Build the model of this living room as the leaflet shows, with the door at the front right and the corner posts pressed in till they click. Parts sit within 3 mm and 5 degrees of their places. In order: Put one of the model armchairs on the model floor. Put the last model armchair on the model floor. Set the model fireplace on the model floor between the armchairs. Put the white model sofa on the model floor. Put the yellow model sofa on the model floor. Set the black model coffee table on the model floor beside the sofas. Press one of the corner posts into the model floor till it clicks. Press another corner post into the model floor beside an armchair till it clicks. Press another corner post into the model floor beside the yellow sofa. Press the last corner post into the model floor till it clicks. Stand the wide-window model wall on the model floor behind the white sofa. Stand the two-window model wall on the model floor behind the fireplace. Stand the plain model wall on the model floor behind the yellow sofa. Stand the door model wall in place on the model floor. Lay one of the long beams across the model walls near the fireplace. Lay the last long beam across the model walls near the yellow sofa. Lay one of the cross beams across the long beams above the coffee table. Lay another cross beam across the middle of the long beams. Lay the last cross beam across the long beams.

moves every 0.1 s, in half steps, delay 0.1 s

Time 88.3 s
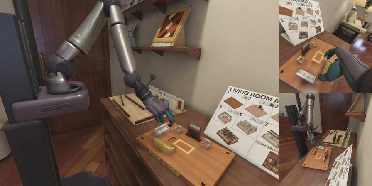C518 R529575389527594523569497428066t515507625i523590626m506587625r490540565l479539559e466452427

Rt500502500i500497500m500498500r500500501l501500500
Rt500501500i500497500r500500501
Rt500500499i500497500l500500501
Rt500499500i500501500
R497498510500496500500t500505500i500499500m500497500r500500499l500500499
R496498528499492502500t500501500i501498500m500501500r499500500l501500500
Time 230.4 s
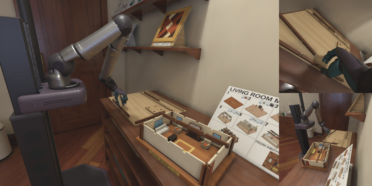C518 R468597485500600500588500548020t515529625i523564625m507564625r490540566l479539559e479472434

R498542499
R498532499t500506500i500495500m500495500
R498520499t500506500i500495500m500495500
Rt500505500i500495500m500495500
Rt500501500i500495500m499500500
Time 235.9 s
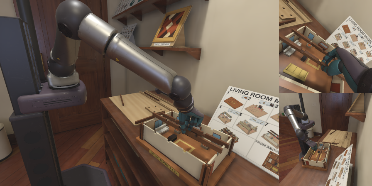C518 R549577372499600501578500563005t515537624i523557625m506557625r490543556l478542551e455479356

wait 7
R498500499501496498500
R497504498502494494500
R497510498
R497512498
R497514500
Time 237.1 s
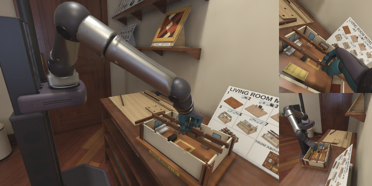C518 R549578372501600502576498565005t515537624i523557625m506557625r490543556l478542551e455481355

R497516500
R497516500
R497514500
R499508502
R499504502
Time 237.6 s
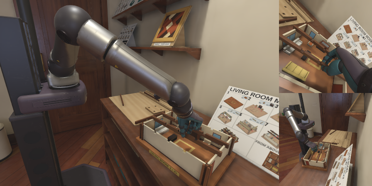C518 R549581371501600502576497565005t515537624i523557625m506557625r490543556l478542551e455483353

hold
Rt500512496
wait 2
Rt500506498i500496499m500497499
R497500500t501500500i500500501m500499500
Rt500498500i500502500m500502500
R497498500t500496500i499504500m500504500
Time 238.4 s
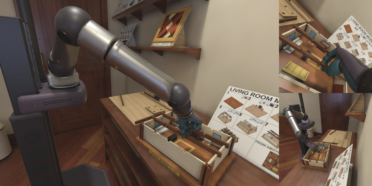C518 R549582371502600502576497565007t515536625i524558626m506557626r490543556l478542551e455484353

R497486500t500493500i500507499m500507500r500499502l500499501
R498470503i500505500r500500504l501497503
R490444515t500497500m500503500r500499504l500499504
R481426534500502500500r501497504l501499503
R466428562500504500500r500498504l501499505
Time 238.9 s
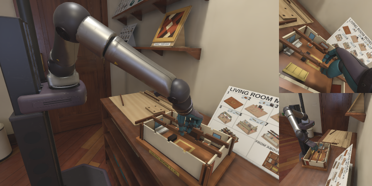C518 R549577372502600502576497565020t515529625i523564626m506564626r490542560l478540554e454481354

R451442589500508500500r500498504
R440466608500510500500r500500502l500500504
R434484619499510502500r500500502l500500502
R432500625499510502500
R430510628499512502500r500500502
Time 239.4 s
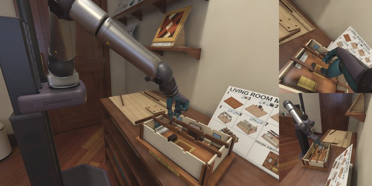C518 R539568390501600502579498561020t515529625i523564626m506564625r490540565l479539559e448466361

R429518630500512500500
R427520628500512500500
R429522630500512500500
R429522630500512500500
R429522630500512500500
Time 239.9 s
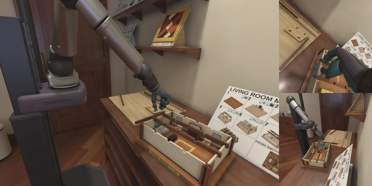C518 R526572416501600501584498554020t515529625i523564626m506564625r490540566l479539559e449457372

R429522630500510500500
R429520630500510500500
R428522627499510502500e536482600
R428520627499512502500
R428522627499512502500
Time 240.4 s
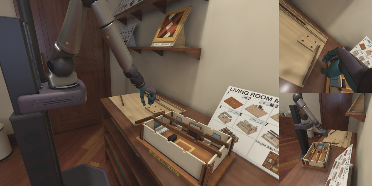C518 R512576442501600501588499548020t515529625i523564626m506564625r490540566l479539559e455451389

R428522627500512500500
R430522628500512500500
R428522627500512500500e535514614
R428522627500510500500e532520614
R428522627500510500500e529526615
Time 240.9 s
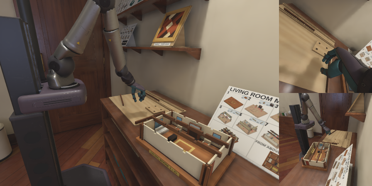C518 R499581467501600501592499540020t515529625i523564626m506564625r490540566l479539559e462451411

R428522627499510502500e525532617
R429522630499512502500e520536617
R429522630499512502500e514542618
R428522627500512500500e508546616
R430522625500510500500e502550614
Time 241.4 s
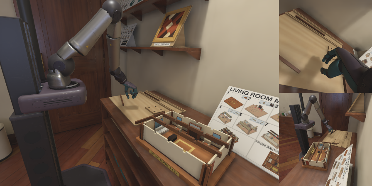C518 R485585492500600501594500533020t515529625i523564626m506564625r490540566l479539559e467457434

R430522625500510500500e499552611
R432522622500510500500e493556609
R434522619500510500500e488558603
R438524611500510500500
R445522596500510500500
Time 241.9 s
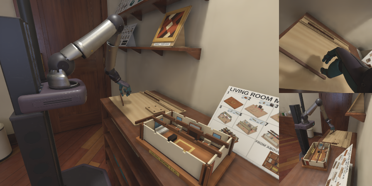C518 R472590517500600500597500526020t515529625i523564626m506564625r490540566l479539559e466467456

R455522579500508500500
R468520554
R481518531
R490512513
R496508505
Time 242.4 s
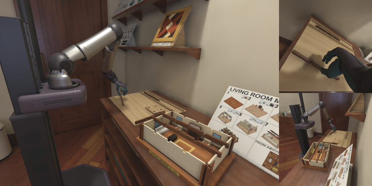C518 R465594530500600500598500522020t515529625i523564626m506564626r490540566l479539559e463476469

hold
hold
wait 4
R501498493
hold
hold
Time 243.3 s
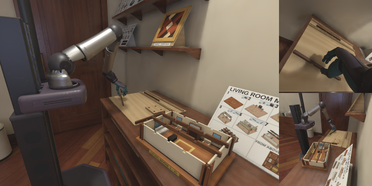C518 R464595531500600500598500522020t515529625i523564626m506564625r490540566l479539559e463477470

hold
hold
R500510497
R500520497500502500500
R500536497
